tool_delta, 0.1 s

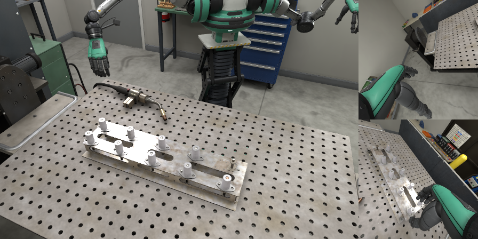R -323 561 1015, 9 99 10, 15 8 -99, 50, tips 15 15 124, 21 79 126, 4 79 125, -12 80 122, -28 82 109. L 833 458 1270, 0 100 0, -24 0 97, 96, tips 15 12 123, 21 -106 124, 4 -106 125, -13 -107 122, -28 -104 102. Base. Camera 916, 0 64 77, 100 0 0

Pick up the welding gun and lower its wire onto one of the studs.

R526464563502522497500t500500500i500500500m500500500r500499500l500500499 L500501499
